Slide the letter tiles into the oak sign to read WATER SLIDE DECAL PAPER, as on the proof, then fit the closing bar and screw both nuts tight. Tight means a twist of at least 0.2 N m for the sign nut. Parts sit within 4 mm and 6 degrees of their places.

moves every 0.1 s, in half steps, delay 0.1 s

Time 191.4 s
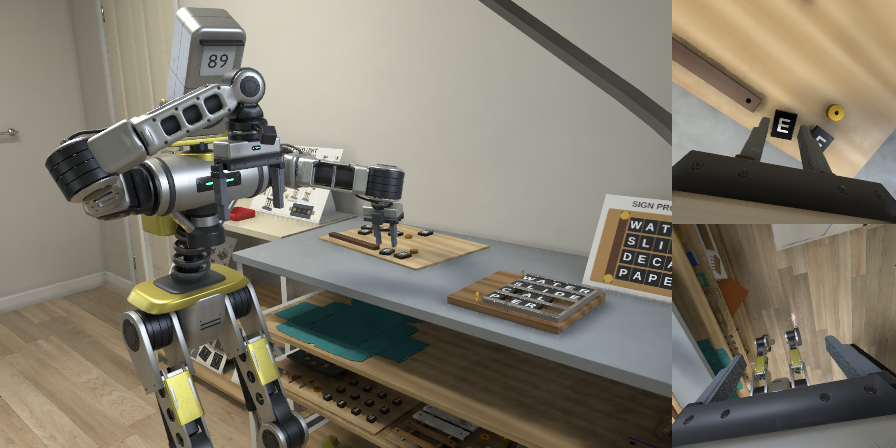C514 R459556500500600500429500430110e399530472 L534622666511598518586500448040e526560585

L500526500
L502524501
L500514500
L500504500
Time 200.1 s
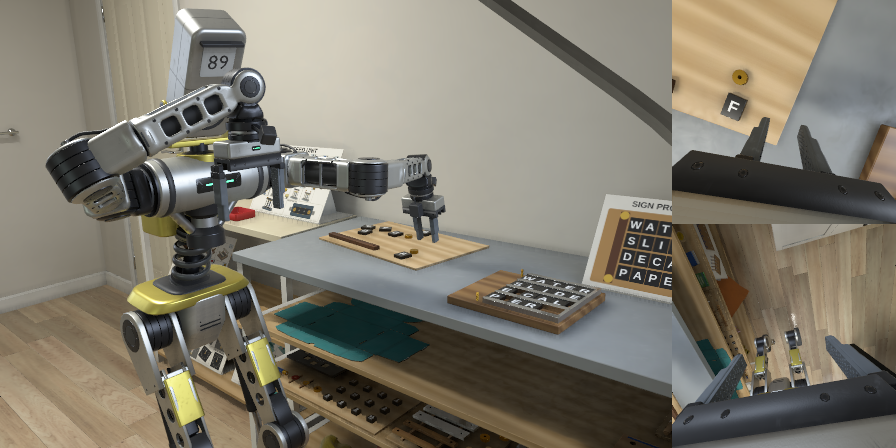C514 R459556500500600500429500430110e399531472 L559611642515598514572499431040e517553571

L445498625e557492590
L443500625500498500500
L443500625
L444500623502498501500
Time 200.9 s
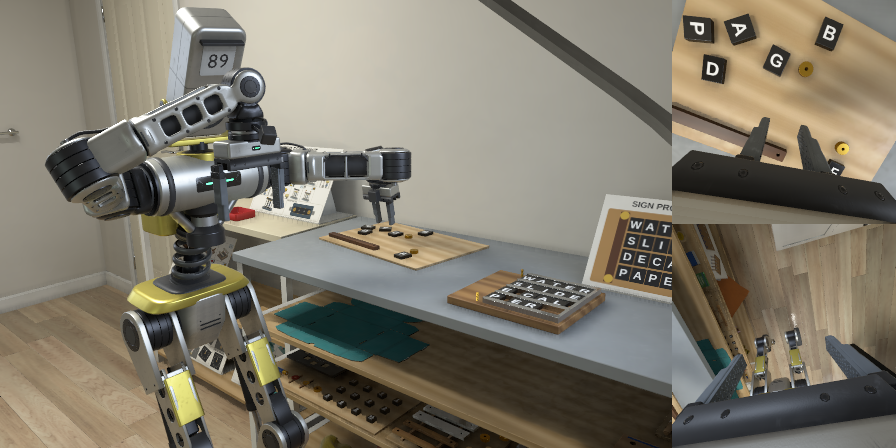C514 R459556500500600500429500430110e399530472 L533611700514598515574499433040e535553624

L446504617502498501500
L453520600
L468542572
L485548539
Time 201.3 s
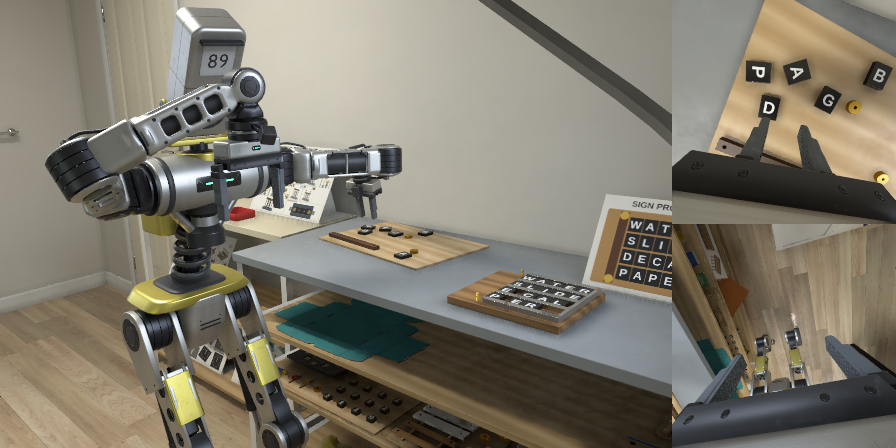C514 R459556500500600500429500430110e399530472 L522614723514598515574500433040e530554646

L495538515
L499522502500498500500
hold
hold
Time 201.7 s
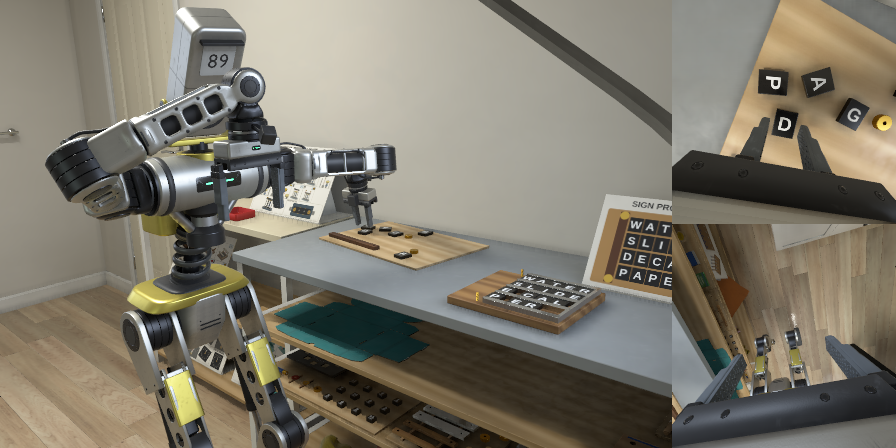C514 R459556500500600500429500430110e399530472 L521621726514598515575500434040e529555649

hold
hold
L502504501
L504510499
L503520499
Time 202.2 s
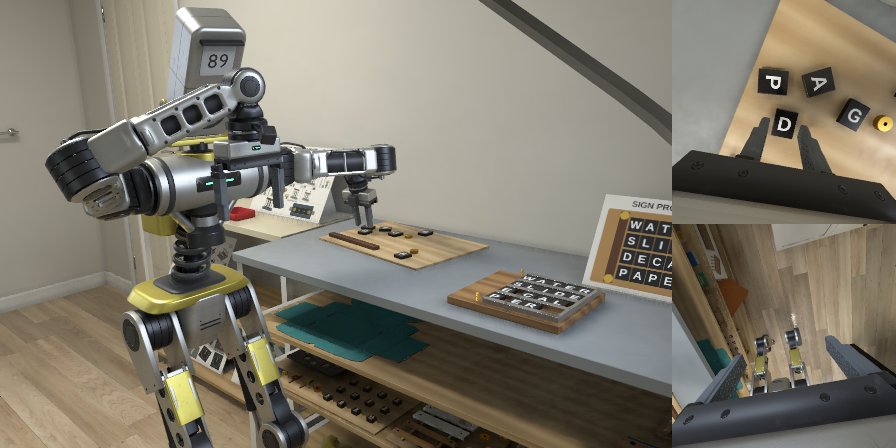C514 R459556500500600500429500430110e399530472 L521622726514598515575500434040e529555649

L500528500
L500524500
L500514500
hold
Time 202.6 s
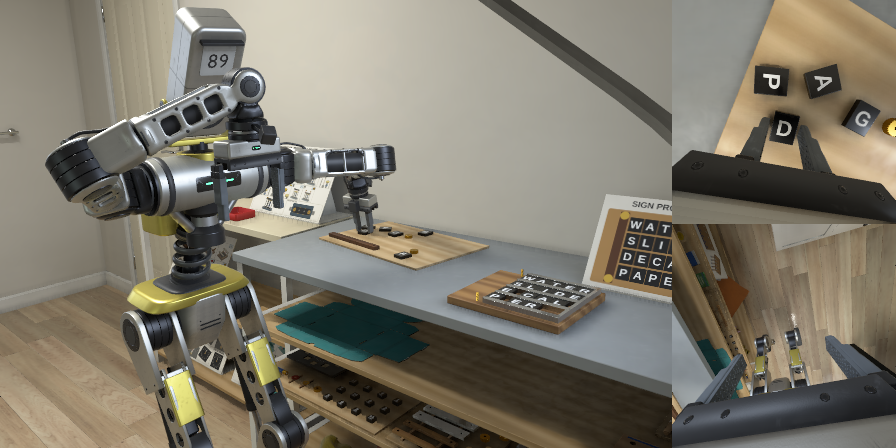C514 R459556500500600500429500430110e399530472 L522626726514598515575500434040e529555649

L500502500
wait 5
L501500498
hold
hold
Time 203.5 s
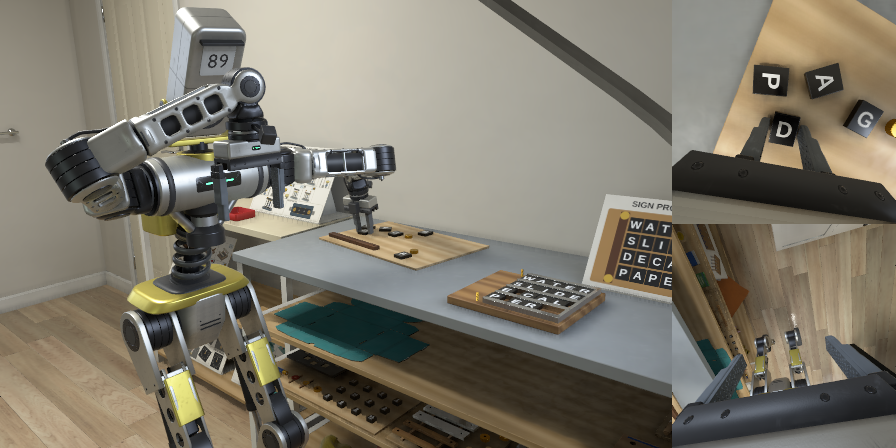C514 R459556500500600500429500430110e399530472 L522627726514598515575500434040e529555649

hold
L500500500502500501485
hold
hold
hold
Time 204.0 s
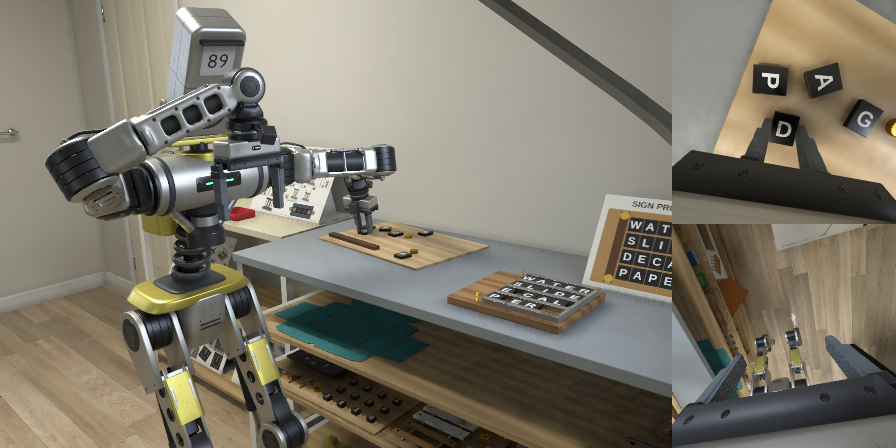C514 R459556500500600500429500430110e399530472 L522627726513598516575501434033e529555649

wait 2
L500492500
L500480500
L500458500
L500430500
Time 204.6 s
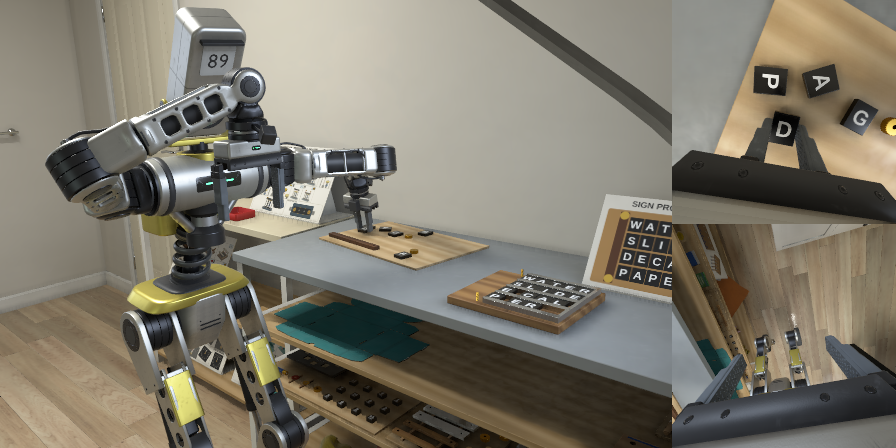C514 R459556500500600500429500430110e399530472 L522624726513598516575501434033e529555648

L502428492
L509452478
L522480450
L537494417498502499500
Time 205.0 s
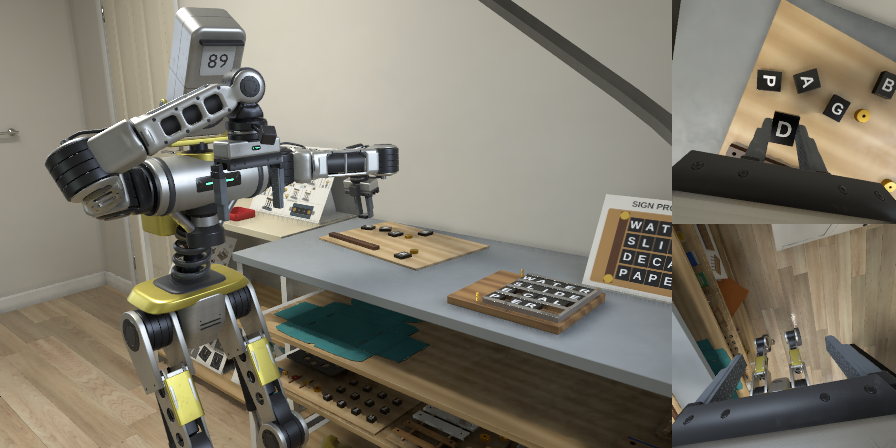C514 R459556500500600500429500430110e399530472 L524612721513598516575501434033e532554641

L546498391
L552500378500502500500
L553502374
L554502372
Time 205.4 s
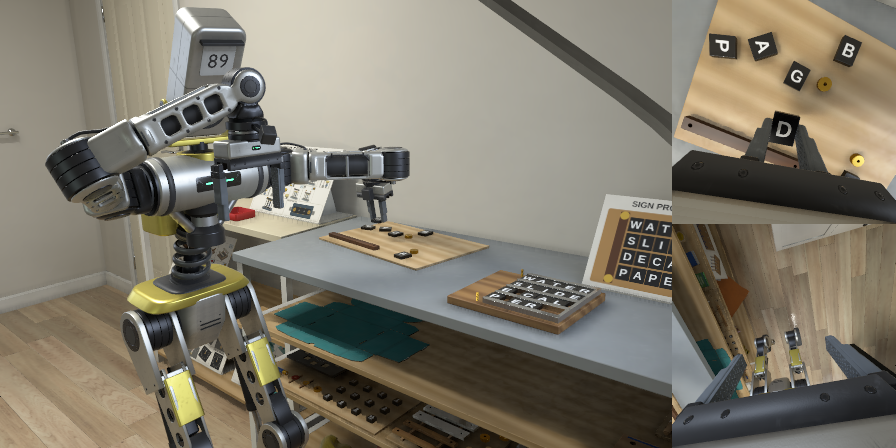C514 R459556500500600500429500430110e399530472 L533611699514598516574500433033e535554622

L553500374497502501500
L553500374
L553500374500502500500
L554502372500504500500e449494391
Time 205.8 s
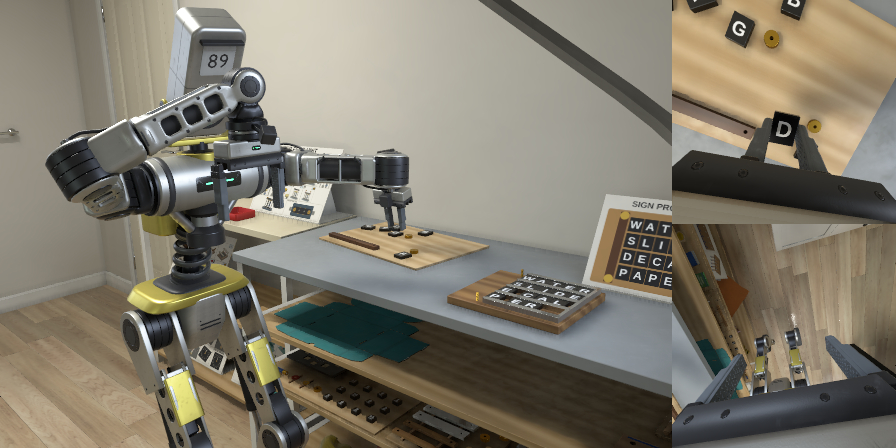C514 R459556500500600500429500430110e399530472 L546612668514598516573500432033e528554588

L553502374e446492407
L555500375
L553500374498502499500
L554500372
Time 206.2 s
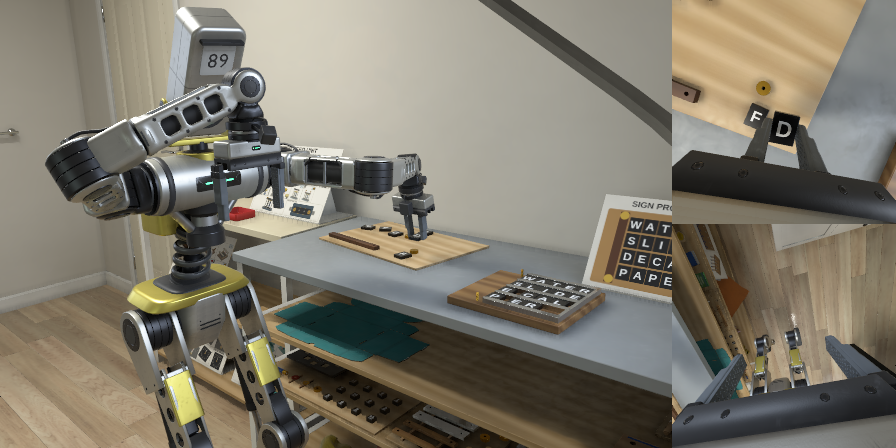C514 R459556500500600500429500430110e399530472 L556612644514598516572501431033e519553573

L554500372500502500500
L553500374500502500500
L553500374e462498469
L555502375498502499500
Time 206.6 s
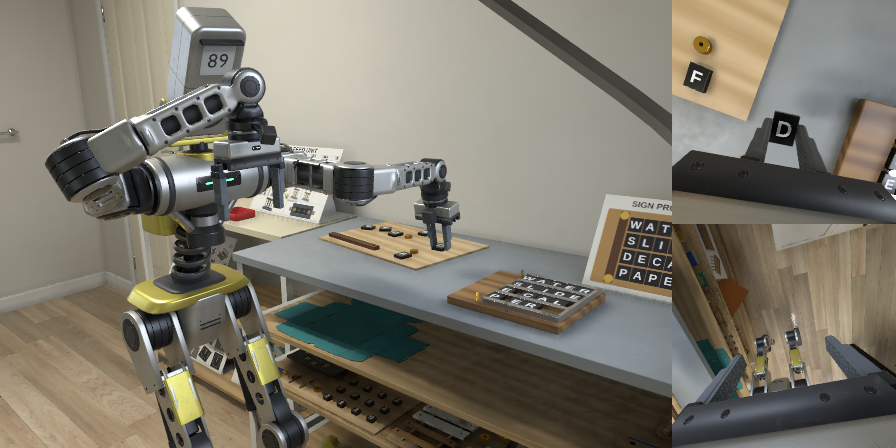C514 R459556500500600500429500430110e399530472 L567612617514598516571501430033e507554561

L555500375
L553500374500502500500
L552506378
L547516387498502499500e511510510
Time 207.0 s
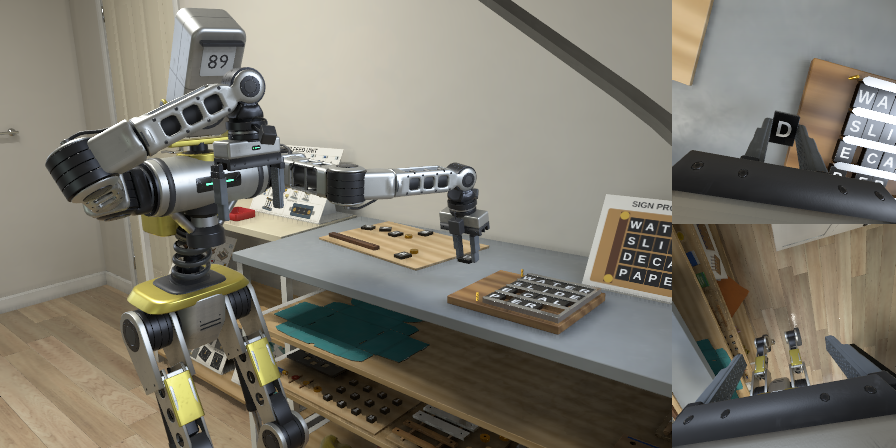C514 R459556500500600500429500430110e399530472 L579612590514598516570501429033e503555558

L538526414e518508514
L525534449
L511530478
L504514493
